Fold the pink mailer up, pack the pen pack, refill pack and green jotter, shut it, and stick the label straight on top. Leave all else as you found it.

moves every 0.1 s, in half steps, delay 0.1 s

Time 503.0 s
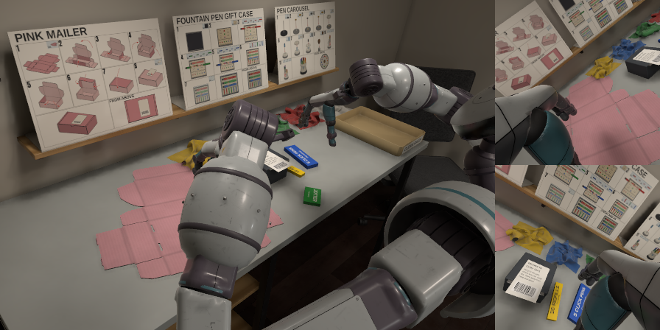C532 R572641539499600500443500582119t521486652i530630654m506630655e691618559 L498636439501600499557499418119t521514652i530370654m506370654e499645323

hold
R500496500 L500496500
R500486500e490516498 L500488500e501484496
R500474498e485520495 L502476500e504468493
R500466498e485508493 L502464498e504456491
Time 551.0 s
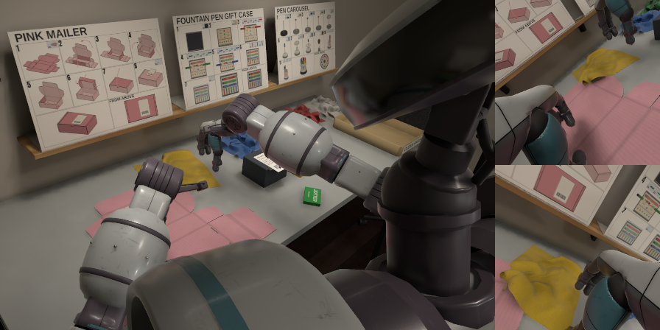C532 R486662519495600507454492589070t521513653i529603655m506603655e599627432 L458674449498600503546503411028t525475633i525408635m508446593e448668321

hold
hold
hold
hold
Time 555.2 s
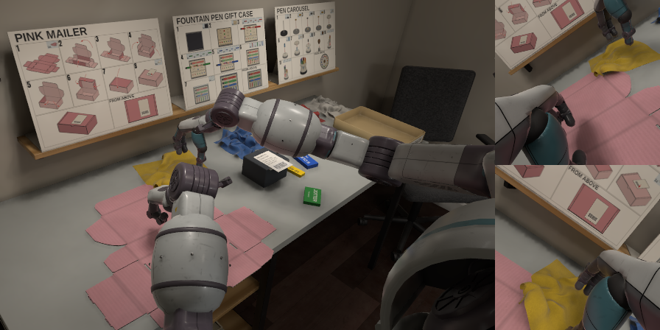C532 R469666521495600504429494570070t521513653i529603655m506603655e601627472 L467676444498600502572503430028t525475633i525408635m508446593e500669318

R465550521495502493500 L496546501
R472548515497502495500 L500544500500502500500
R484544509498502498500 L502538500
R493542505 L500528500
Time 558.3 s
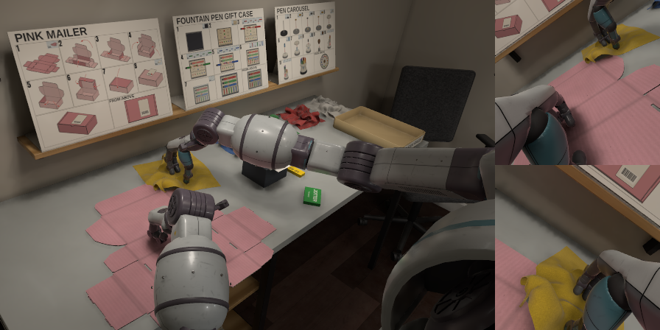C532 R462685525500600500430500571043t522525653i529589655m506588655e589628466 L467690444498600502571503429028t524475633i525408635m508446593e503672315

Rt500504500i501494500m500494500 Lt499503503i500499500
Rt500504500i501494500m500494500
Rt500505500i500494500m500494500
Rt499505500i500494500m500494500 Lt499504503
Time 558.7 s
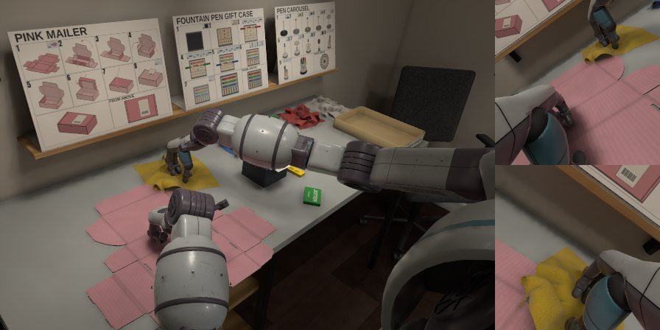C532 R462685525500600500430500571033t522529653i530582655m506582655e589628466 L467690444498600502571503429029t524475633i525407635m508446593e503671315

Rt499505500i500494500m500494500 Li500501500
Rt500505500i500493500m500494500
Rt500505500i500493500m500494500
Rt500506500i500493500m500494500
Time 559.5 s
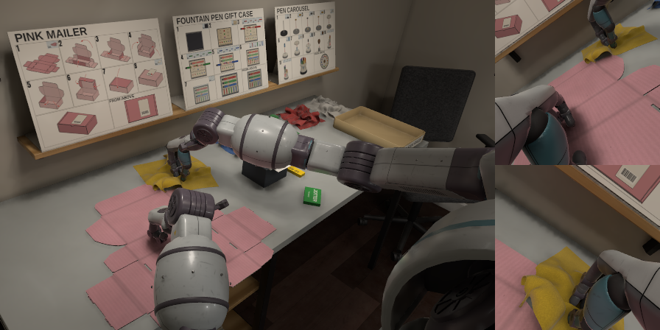C532 R462685525500600500430500571003t522542653i530565655m506566655e589628466 L467690444498600502571503429029t524476633i525408635m508446593e503671315

Rm500495500
Rt500503499i500497499m500499499
Rt501514496i499490497m500495498
Rt502523492i499485494m500492496
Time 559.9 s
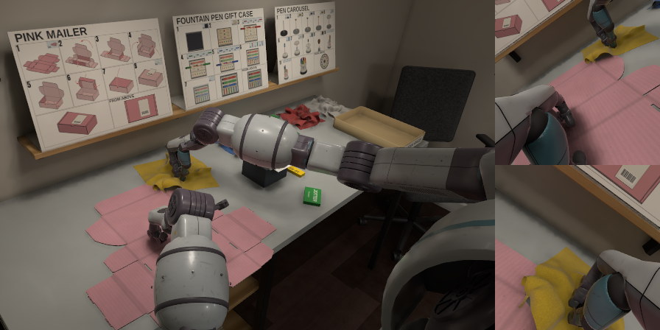C532 R462684525500600500430500571001t521541654i530561655m506563655e589628466 L467690444498600502571503429028t524476633i525408635m508446593e503671315

Rt503529490i499483493m500490496
hold
Rm501494497
Ri493491496
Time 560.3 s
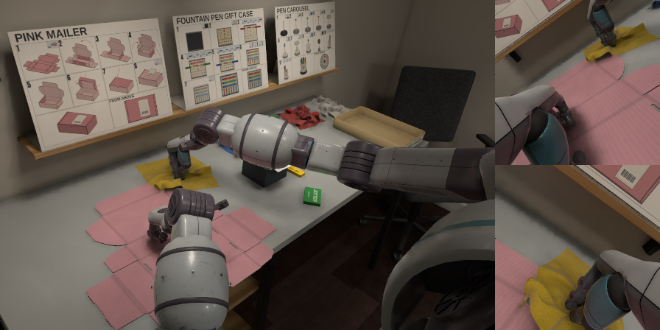C532 R462684525500600500430500571000t520545653i535556653m505560654e589628466 L467690444498600502571503429028t524476633i525408635m508446593e503671315

hold
Ri495489495
Ri499486494m501493497
Li500499500
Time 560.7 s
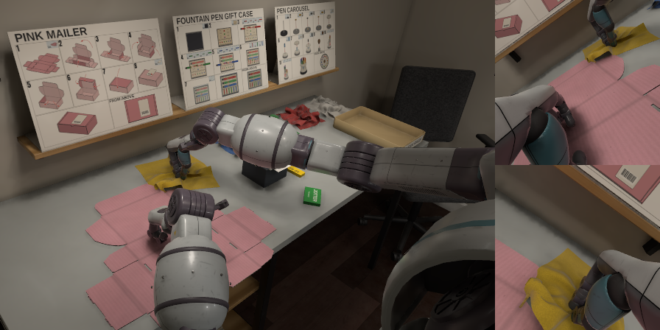C532 R462684525500600500430500571000t517546653i530559654m506561654e589628466 L467690444498600502571503429028t524476633i525408635m508446593e503671315

Lt498504503
Rt506525491
Ri497487494
Lt499505502
Li500501500
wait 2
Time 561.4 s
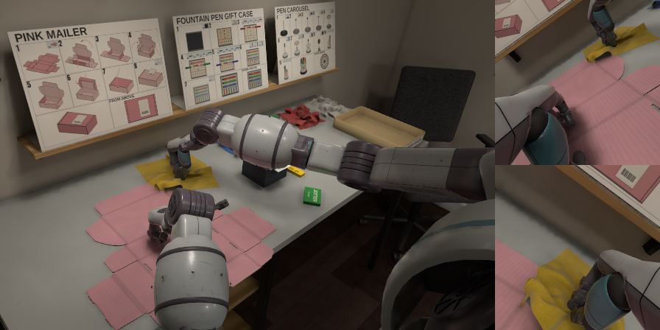C532 R462684525500600500430500571000t518545653i531557653m507561654e589628466 L467690444498600502571503429029t524476633i525408635m508446593e503671315

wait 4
Lt499504503
hold
Lt499504502
hold
Lt500504502
hold
hold
Lt500503501i500499500
hold
hold
hold
R501494504502500502500 Lt501503501
R503484507505500505500
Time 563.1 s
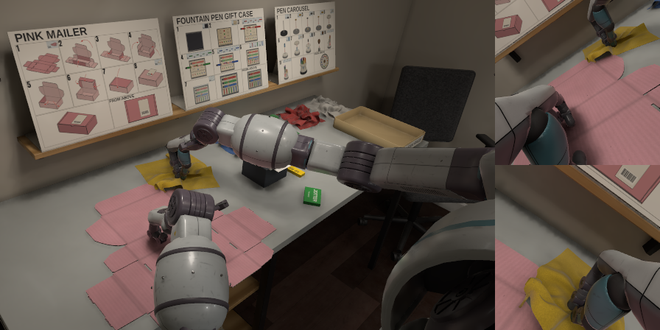C532 R462684525500600500430500571000t518545653i531557653m507561654e589628466 L467690444498600503571503429029t525476632i525408635m508446593e503672315

R507482514507500506500e526498514
R512486519505500505500
R515492526505500505500 Li499499501
R515496526503500505500
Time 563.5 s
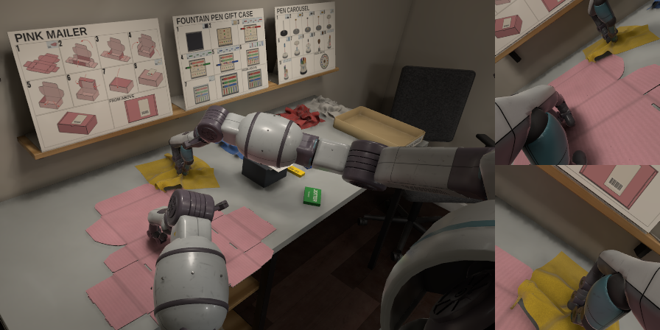C532 R464680528495600505430493571000t518545653i531557653m507561654e594628469 L467691444498600503570503429029t525476632i525408634m508446593e503672315

R517500528503500505500m500492496
R519500528503500505500 Lt500503501
R519502526504500503500 Lt500503501i499499501
R519500528505500503500
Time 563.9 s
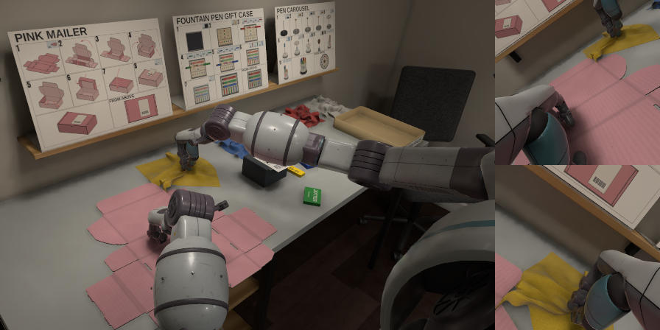C532 R467679533492599507430489571000t518545653i531557653m506561654e598629470 L467691444498600503570504429030t525478632i525408635m508446593e503672315

R517500528505500503500
R517500528503500505500
R516498530503500505500
R516498530505500503500
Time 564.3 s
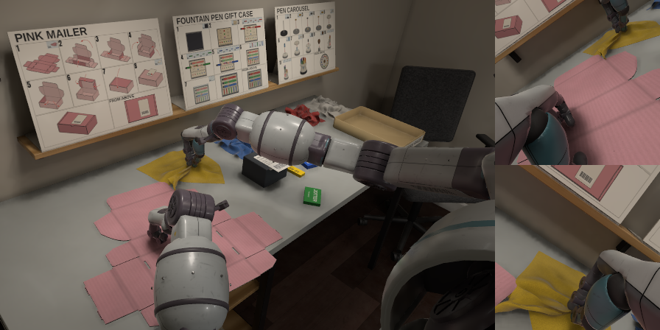C532 R471679539489599510430485570000t518545653i531557653m506561654e602629471 L467690444498600503570503429031t525478632i524408635m508446593e503672315

R512500519
hold
Li500499501
R499504504
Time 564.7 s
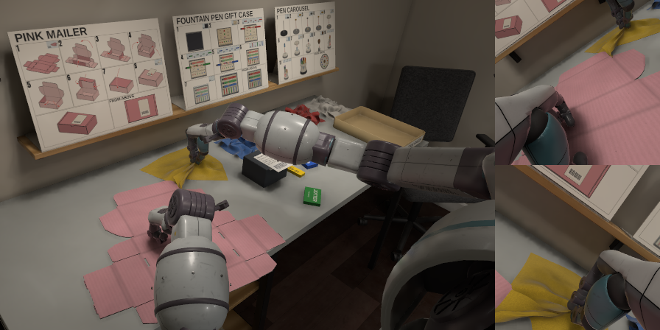C532 R473678542488598512431483570000t518545653i531557653m506561655e604629472 L467690444498600503570504429032t525478632i524408635m508446593e503672315

hold
Lt499502500
hold
Lt500503501
Li499499501
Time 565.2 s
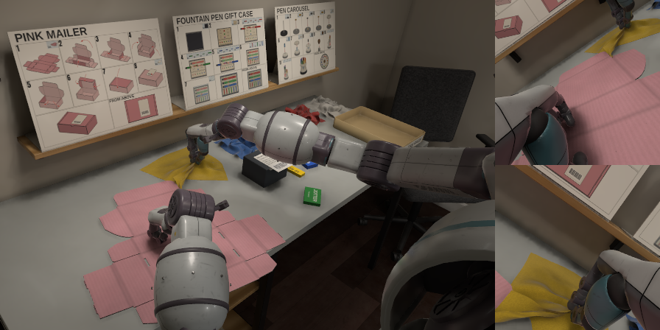C532 R473678542488598512431483570000t518545653i531557653m506561655e604629472 L467690444498600503571504429031t525478632i525408635m508446593e503672315

Lt501503501
Lt501503500
Lt502503500
hold
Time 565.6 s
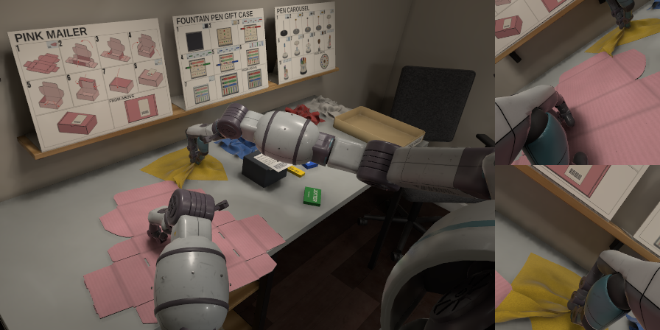C532 R473678542488598512431483570000t518545653i531557653m506561655e604629472 L467690444498600503570504429032t526479632i524408635m508446593e503672315

Lt503504501i499499501
Lt503504501
Lt503504501
hold
hold
Lt502505501
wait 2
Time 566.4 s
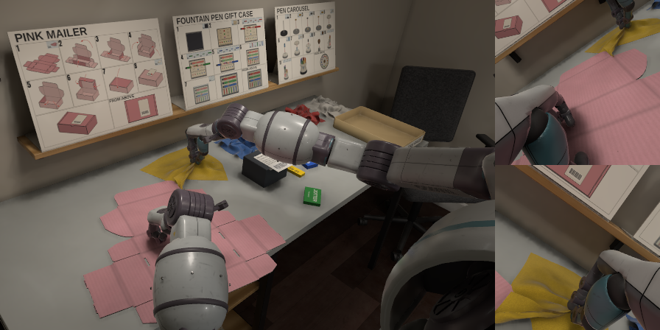C532 R473678542488598512431483570000t518545653i531557653m506561655e604629472 L466690444498600503570503429032t527479633i524408636m508446593e503672315

Lt502505500
hold
Lt502506500
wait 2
Lt501506500i499499500
Lt501507500
R496500497507500506500
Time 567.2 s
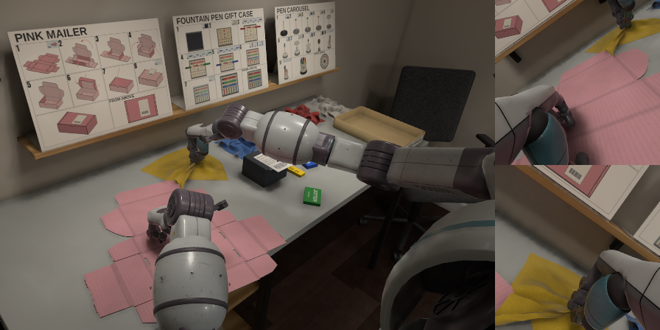C532 R473678542488598512431483570000t518545653i531557653m506561655e604629472 L466690444498600503570503429033t528480632i524408635m508446593e503672315

R493496486517500516500
R490496478524502523500 Li500500499
R489494473527502528500e542552476
R487492473529502528500e535556468 L505504497
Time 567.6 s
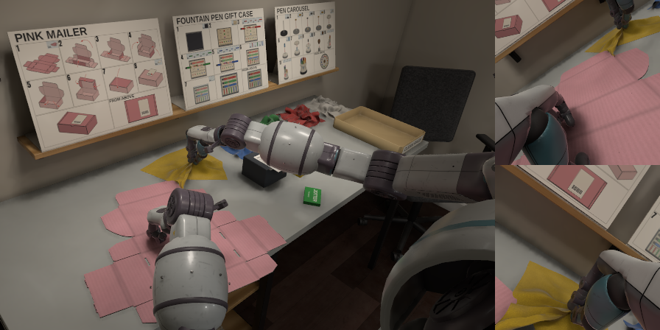C532 R470676539473592527436462567000t518545653i531557653m506561654e611638469 L466690444498600502571503429034t528480633i524407635m508446593e503671315

R487492473529502528500 L505478497
R489496475522500521500 L500460510502506502500
R495498487512500511500 L493458533502516502500t498495500i500501500
L489476551500524500500t497492500e466468534
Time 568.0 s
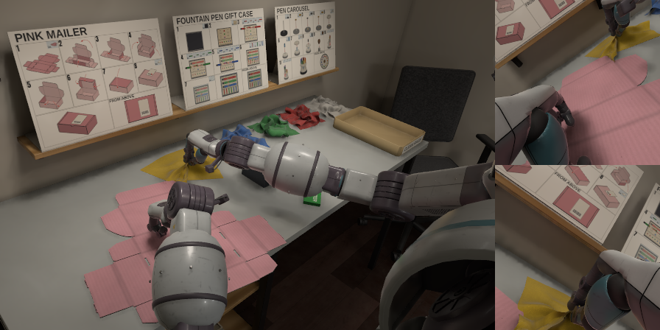C532 R468674535461583541443444560000t518545653i531557653m506560654e615647463 L466684446497600503568504427039t529485633i524407635m508446593e501671316

L487494561500530500500t497492500
L484500566500534500500t497495500
L488504569500536498500
L486502569502534498500
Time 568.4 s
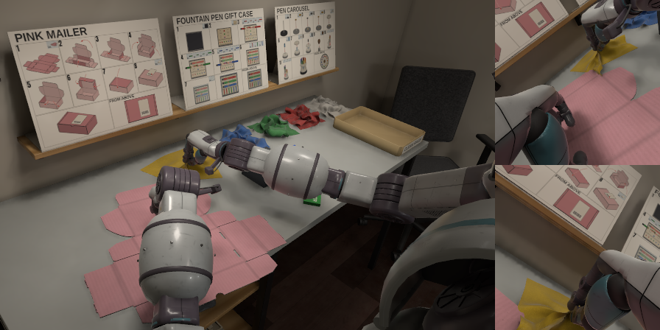C532 R468675535461582542444443560000t518545653i531557653m506560654e615648462 L464683459498600502549503413029t525476633i525408635m508446593e494664325

L486502567502534500500
L486502567502534500500
L486504567502534498500
L489516553502528498500
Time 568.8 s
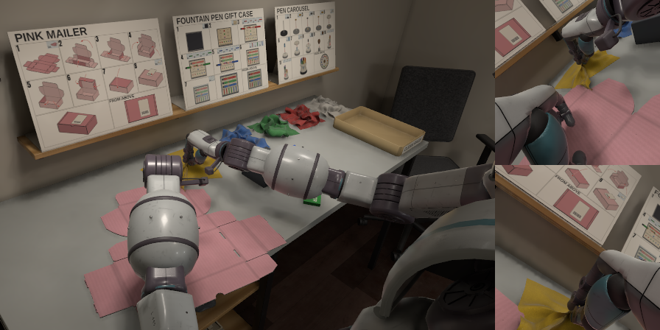C532 R468675535461582542444443560000t518545653i531557653m506560654e615648461 L461683474499600502525503403029t524476633i525408635m508446593e490655337

L493530531502516500500
L498536512502506500500
L500530502
L500526498
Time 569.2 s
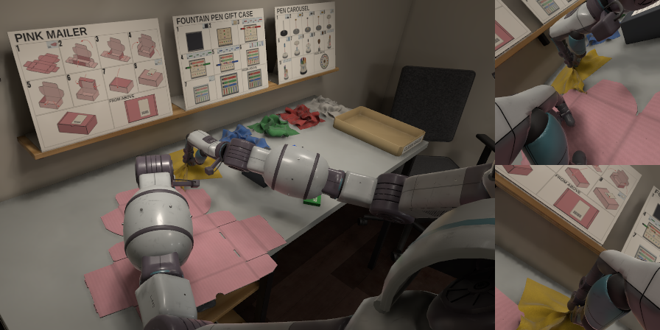C532 R468675535461582542444443560000t518545653i531557653m506560654e615648461 L460689480499600503514503401029t524476633i525408635m508446593e489651344

L500522500
L500524500
hold
Li500500501
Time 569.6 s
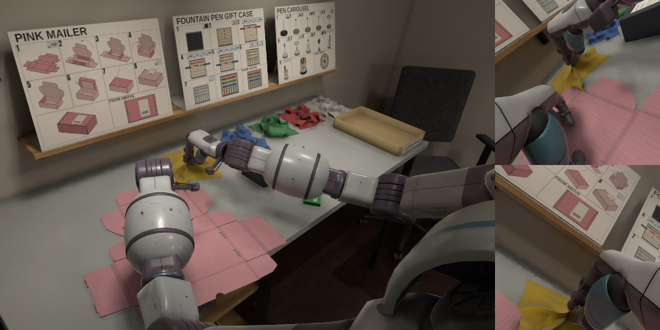C532 R468674535461582542444443560000t518545653i531557653m506560654e615648461 L460691480499600503515503401028t524475632i525408634m508446593e490652343

hold
Lt501501502
hold
Li500499501
R497504505 Lt501501502
Lt501501503
hold
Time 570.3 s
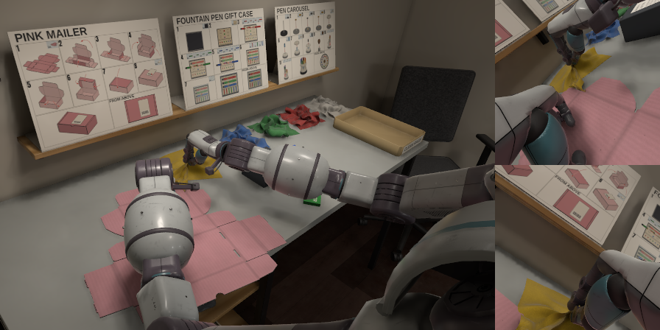C532 R468674535461582542444443560000t518545653i531557653m506560654e615648461 L460691480499600503515503401028t524475632i525408635m508446593e490652344

hold
hold
R490502510502500502500
R480500516504500503500 Lt500502503i499499501
R478500518504500503500
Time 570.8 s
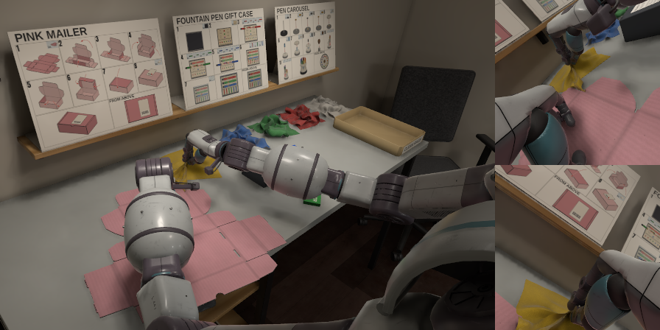C532 R466674536460581543444441559000t518545653i531557653m506560654e612648461 L460690480499600503515503401028t524475633i525408635m508446593e490651344

R478500518505500505500
R478498518505500505500
R478498518503500505500
R479498520503500505500 Lt501503503
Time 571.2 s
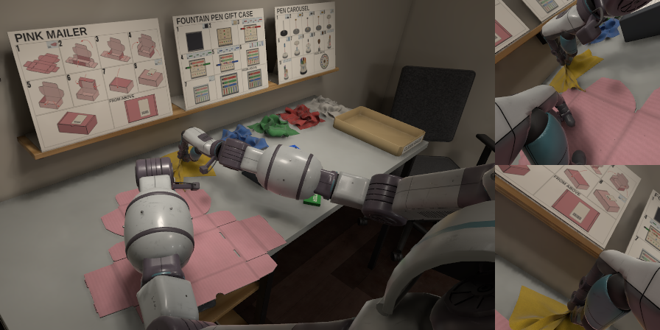C532 R463673539457579545446438557000t518545653i531556653m506560654e609648460 L460690480499600503515503401028t524475633i524408635m508446593e490651344

R482502519504502503500 Li500498501
R484500519504502501500
R485500521
R489500522 Lt501504502
